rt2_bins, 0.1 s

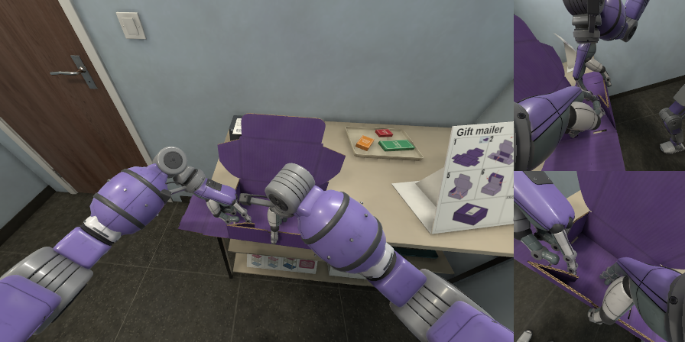R 410 -18 859, -36 2 -93, 93 -5 -36, 67, tips 16 21 124, 21 105 125, 2 101 128, -12 107 122. L 427 114 857, -28 -14 -95, -17 98 -9, 0, tips 33 -78 94, 28 -110 121, 5 -40 64, -10 -38 59. Base. Camera 148 7 1358, 70 6 -72, 9 -100 0

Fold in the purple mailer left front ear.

0 128 128 128 128 128 128 79 128 128 128 128 128 128 128 128 128 128 128 128 128 128 128 128 128 127 255 128 128 128 128 128 128 128 128 128 128 128 128 128 128 128
